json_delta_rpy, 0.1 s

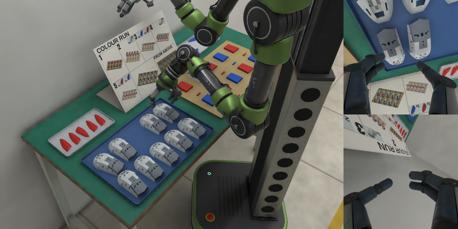R 587 -290 324, 55 65 -52, -16 69 70, 31, tips 0 -24 129, 12 24 131, -12 23 131. L 392 -29 81, 17 -5 -98, 81 57 11, 67, tips 0 43 146, 12 -41 146, -12 -42 146. Base. Camera 292 1016 1050, 4 -71 -70, -100 -6 0

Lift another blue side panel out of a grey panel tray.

{"right": {"position": {"x": -14.7, "y": -24.1, "z": -4.7}, "rotation": {"roll": -0.1, "pitch": -0.6, "yaw": -1.8}}, "left": {"position": {"x": 10.6, "y": 6.6, "z": -1.4}, "rotation": {"roll": 0.4, "pitch": 1.9, "yaw": 2.0}, "grip": 0.54}}
